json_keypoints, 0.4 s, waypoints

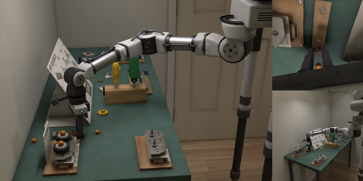R 844 14 31, -1 0 -100, 33 -94 0, 20. Base. Camera 713 1332 781, -7 -91 -41, -100 8 -1
{"arm": {"points": [844.3, 13.3, 150.5, 836.8, 32.7, 30.6, 850.2, -5.4, 30.4]}, "base": [0.0, 0.0, 0.000]}

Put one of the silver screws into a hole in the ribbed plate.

{"arm": {"points": [843.6, 13.6, 154.3, 840.3, 23.4, 34.3, 846.8, 4.2, 34.3]}, "base": [-1.0, 0.9, 0.000]}
